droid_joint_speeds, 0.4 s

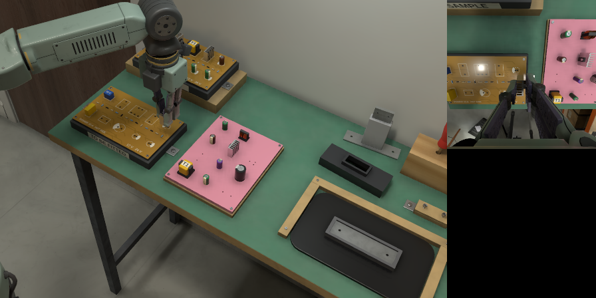R joints -66 109 86 87 71 95 -35, 739 188 954, 0 0 -100, 22 -98 0, 15. Torso joints 618. Camera 250 -435 1728, 49 45 -75, 71 -71 4

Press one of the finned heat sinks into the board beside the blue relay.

[-0.21, -0.07, 0.05, -0.35, 0.10, 0.06, 0.56, 0.94, 0.000]
